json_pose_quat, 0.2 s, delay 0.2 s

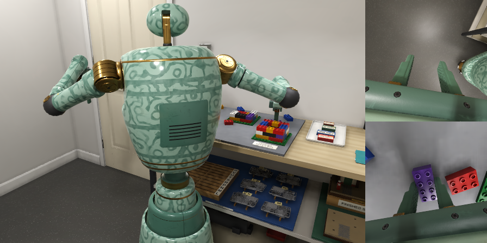R 220 -649 33, 0 0 -100, -81 58 0, 30. L 519 356 166, 26 0 -97, -65 -74 -17, 45. Base. Camera -1022 275 571, 90 -27 -35, -29 -96 -1
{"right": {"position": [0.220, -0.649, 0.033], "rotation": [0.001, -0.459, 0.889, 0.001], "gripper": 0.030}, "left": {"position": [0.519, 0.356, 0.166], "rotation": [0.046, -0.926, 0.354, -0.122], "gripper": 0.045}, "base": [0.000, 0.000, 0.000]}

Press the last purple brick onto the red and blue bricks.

{"right": {"position": [0.224, -0.646, 0.065], "rotation": [0.000, -0.485, 0.874, 0.001], "gripper": 0.021}, "left": {"position": [0.519, 0.357, 0.166]}}
